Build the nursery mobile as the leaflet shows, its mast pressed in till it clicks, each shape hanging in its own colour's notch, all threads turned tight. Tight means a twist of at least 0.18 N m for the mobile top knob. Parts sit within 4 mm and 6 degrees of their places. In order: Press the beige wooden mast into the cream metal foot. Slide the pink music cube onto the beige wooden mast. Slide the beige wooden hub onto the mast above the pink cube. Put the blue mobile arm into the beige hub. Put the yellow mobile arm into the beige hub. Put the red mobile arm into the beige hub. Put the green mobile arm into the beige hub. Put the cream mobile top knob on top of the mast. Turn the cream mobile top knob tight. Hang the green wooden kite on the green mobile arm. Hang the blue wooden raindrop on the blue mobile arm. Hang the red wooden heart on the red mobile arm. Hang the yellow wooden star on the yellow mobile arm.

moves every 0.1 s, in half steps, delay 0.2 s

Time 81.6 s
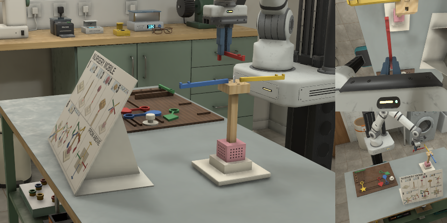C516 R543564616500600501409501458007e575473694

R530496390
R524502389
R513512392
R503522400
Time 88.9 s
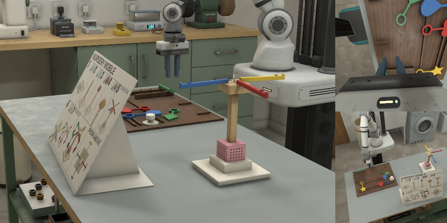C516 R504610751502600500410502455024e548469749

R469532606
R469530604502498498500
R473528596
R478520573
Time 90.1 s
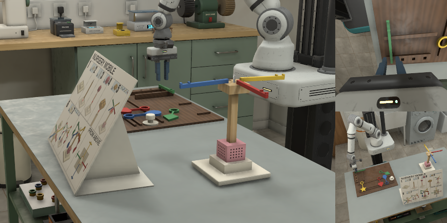C516 R495621785502600500411502455024e536480769

R500536500
R502522500
hold
hold
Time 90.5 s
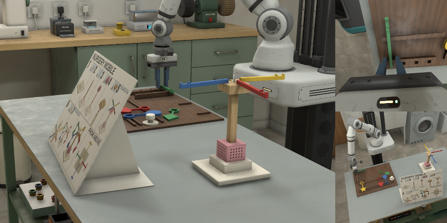C516 R495628785501600500411501455024e532484771

R500498498500500500476
hold
R500500500
hold
hold
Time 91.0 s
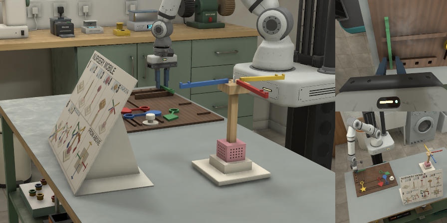C516 R495628785501600500411501455016e531485771

hold
hold
hold
R500484500
R500464500500502500500
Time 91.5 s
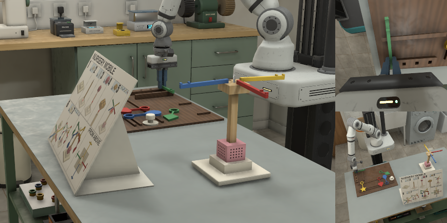C516 R495628785501600500411501455007e531485771

R501442496500508500500
R504428493500516500500
R506422481500528500500
R510426465500536500500
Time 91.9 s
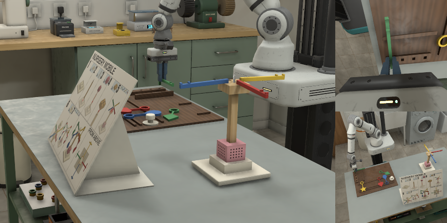C516 R495617784501600500408501460007e539477768

R511436451500538500500
R512444443500538498500
R516450438500540498500
R517456432500540500500
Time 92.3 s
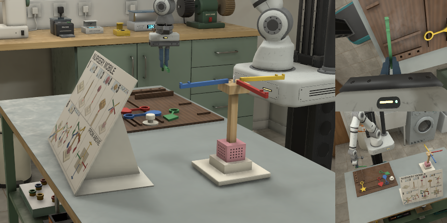C516 R497604777501600500401501483007e548470762

R517460430498538500500
R518464428498538500500
R518466426500540500500
R519468424500540500500
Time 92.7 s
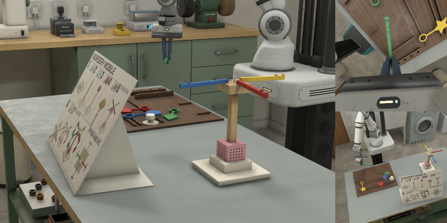C516 R501594760502600501401501516007e560464751

R519472422500540500500
R519474422498538500500
R519476420498538500500
R519476420500540500500
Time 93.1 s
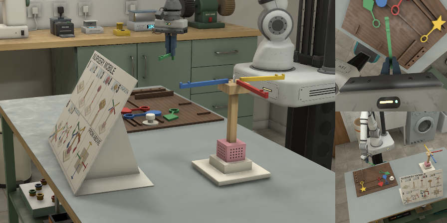C516 R505587744501600501410501544007e568461745

R520478418500540500500
R520480418498540500500
R520482418498540500500
R520482416500538500500
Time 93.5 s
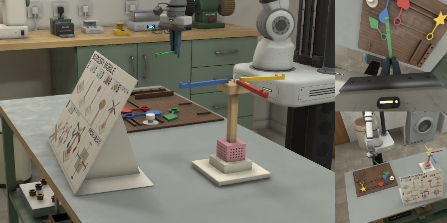C516 R509583726501600502427500568007e574459741

R521482414500538500500
R521484414498540500500
R521486414498540500500
R521486414500540500500
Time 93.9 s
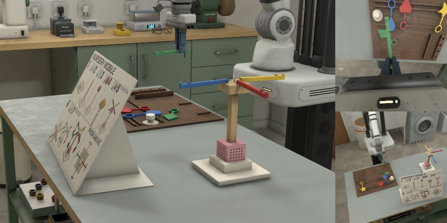C516 R513579711501600502446499584007e576459738

R521486413500540500500
R522488411498538500500
R522488411498538500500
R522490411500540500500
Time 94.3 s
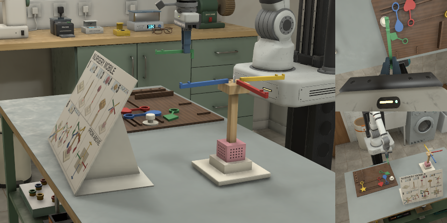C516 R517576692501600502473498596007e576459733

R522490409500540500500
R522490409500540502500
R522490409500540502500
R522492409498538500500
